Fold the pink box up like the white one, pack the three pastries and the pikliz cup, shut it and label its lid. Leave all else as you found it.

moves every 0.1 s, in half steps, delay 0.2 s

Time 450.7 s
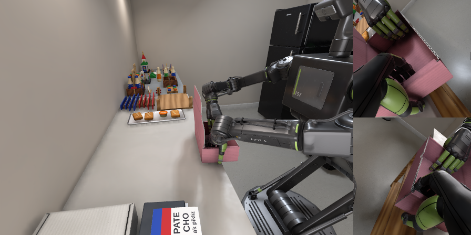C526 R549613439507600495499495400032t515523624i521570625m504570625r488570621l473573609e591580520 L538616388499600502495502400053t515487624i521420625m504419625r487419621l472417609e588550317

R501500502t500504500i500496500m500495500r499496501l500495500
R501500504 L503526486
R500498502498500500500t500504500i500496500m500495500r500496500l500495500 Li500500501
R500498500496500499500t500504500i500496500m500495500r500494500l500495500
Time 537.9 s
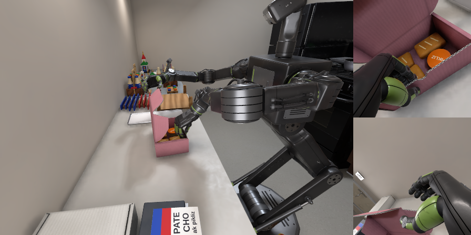C526 R466560470506525403402483489046t515517625i521577625m504578625r488578622l472580609e555570546 L503607422498599514599500511000t516460624i522448625m504449625r488451621l473452609e538540344

R462572520517502490500 Lr500505497l501502499
R474574504510502494500
R485568492e488520481
R492546490
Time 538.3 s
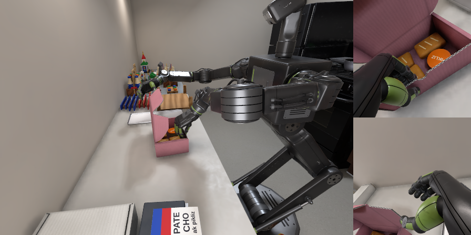C526 R456575477509539408401496489046t515517625i521577625m504578625r488578622l472580609e548568541 L503607422498599514599500511000t516460624i522448625m504449625r488451621l473452609e538540344

R498520493
hold
hold
R488496483501494504500 L504516499
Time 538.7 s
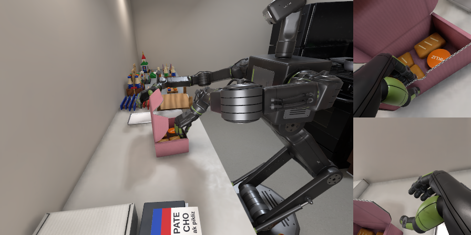C526 R453585476509540409401497489046t515517625i521577625m504578625r488578622l472580609e547572538 L503607422498599514599500510000t516461624i522448625m504449625r487451621l472452609e538540344

R476494465500488508500 L504522499
R477494451501488506500
R487496452499492504500 Lt503469484i497517492m501509495r501503499l501500500
R496496456500496502500
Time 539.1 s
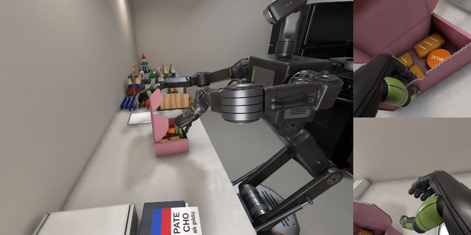C526 R451585473511541409401494485046t515517625i521577625m504578625r488578622l472580609e543572533 L503607422498599514599501511000t516460624i522448625m504449625r487451620l472452608e538540344

R507498463
R522500477
R535504492
R542502498
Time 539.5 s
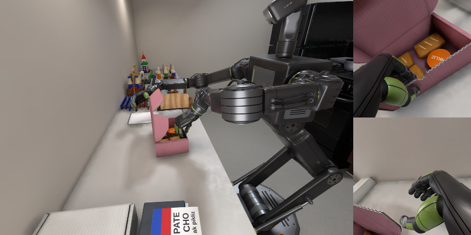C526 R450584463514541410402492481046t515517625i521577625m504578625r488578622l472580609e539573528 L503607422498599514599501511000t516460624i522448625m504449625r487451621l473452609e538540344

R542502496
R540500489t501498500
R540500481t502496500e522496526
R535498476t502495500e516494520
